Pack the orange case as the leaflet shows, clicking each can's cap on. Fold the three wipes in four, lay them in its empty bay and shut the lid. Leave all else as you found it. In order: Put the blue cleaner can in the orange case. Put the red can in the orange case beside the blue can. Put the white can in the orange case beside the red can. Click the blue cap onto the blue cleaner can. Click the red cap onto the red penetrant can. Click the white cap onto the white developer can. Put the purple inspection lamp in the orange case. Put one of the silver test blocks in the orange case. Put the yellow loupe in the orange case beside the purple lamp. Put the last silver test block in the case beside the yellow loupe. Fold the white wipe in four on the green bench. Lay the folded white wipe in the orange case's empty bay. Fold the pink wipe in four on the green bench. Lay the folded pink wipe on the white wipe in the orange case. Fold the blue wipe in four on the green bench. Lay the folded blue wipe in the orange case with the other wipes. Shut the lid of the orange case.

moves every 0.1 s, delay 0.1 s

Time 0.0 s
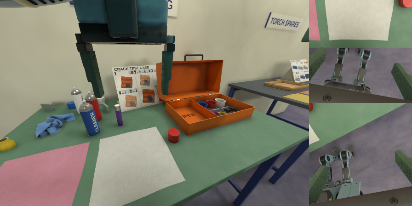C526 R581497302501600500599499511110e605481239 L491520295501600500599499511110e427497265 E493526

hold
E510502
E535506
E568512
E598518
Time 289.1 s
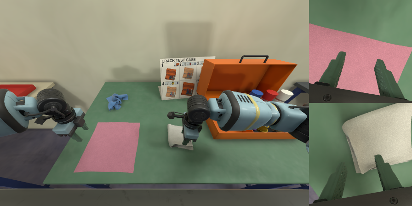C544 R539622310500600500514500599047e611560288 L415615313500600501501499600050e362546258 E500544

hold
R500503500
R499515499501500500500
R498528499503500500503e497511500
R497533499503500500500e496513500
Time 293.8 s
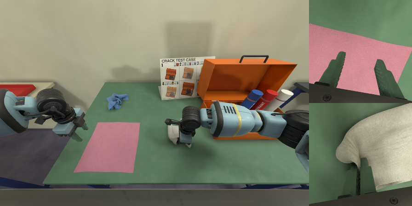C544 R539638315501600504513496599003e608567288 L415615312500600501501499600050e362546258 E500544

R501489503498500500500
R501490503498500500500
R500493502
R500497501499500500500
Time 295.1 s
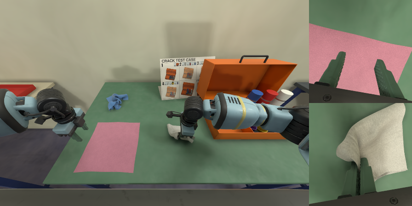C544 R540629319500600500514500599003e609562289 L415615312500600501501499600050e362546258 E500544

R503481509e500487502
R503481509
R503481509500500499500
R503482509
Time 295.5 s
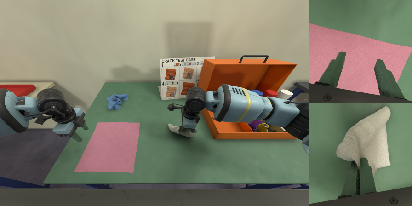C544 R541621323500600500514500599003e609558290 L415615313500600500501500600050e362547258 E500544

R503481509
R504481509
R505481508
R505482508
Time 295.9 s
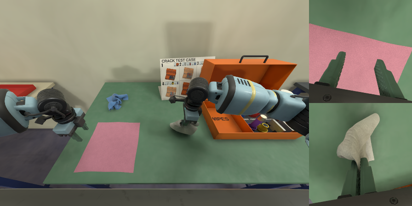C544 R543613326500600500514500599003e609555290 L415615313500600500501500600050e362547258 E500544

R504485507
R502489505
R501495502
hold
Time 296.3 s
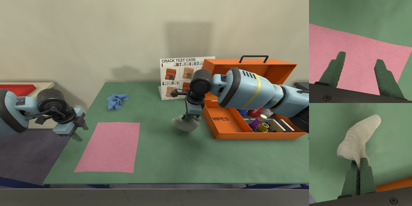C544 R544608329500600500514500599003e609552290 L415615313500600501501499600050e362547258 E500544

hold
hold
R501499501
R503493502
R506486504
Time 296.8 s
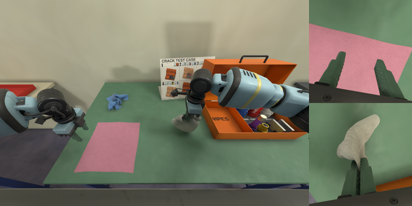C544 R545606329500600500514500599003e609551290 L415615313500600500501500600050e362547258 E500544

R509478506
R511472507e505484497
R513470508500500499500
R515472509
